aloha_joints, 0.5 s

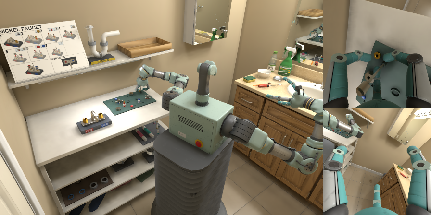R joints 41 46 19 117 -91 101 -133, 398 -250 293, 29 95 -9, 95 -30 -4, 142, tips 0 -82 147, 71 41 147, -71 41 147. L joints 82 22 81 105 -29 -105 33, 273 725 38, 17 46 -87, 58 -76 -29, 30, tips 0 23 133, 20 -11 133, -20 -12 133. Torso joints 247. Base. Camera -793 -466 861, 63 56 -54, 66 -75 -1
[1.430, 0.386, 1.408, 1.834, -0.499, -1.838, 0.584, 0.21, 0.000, 0.023, 0.133, 0.020, -0.011, 0.133, -0.020, -0.012, 0.133, 0.724, 0.797, 0.336, 2.036, -1.582, 1.760, -2.324, 1.00, 0.000, -0.082, 0.147, 0.071, 0.041, 0.147, -0.071, 0.041, 0.147, 0.247, 0.000, 0.000, 0.000]

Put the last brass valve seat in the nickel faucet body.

[1.530, 0.528, 1.396, 1.371, -0.863, -1.939, 0.978, 0.21, 0.000, 0.023, 0.133, 0.020, -0.011, 0.133, -0.020, -0.012, 0.133, 0.724, 0.797, 0.336, 2.037, -1.582, 1.760, -2.323, 1.00, 0.000, -0.082, 0.147, 0.071, 0.041, 0.147, -0.071, 0.041, 0.147, 0.247, 0.000, 0.000, 0.000]
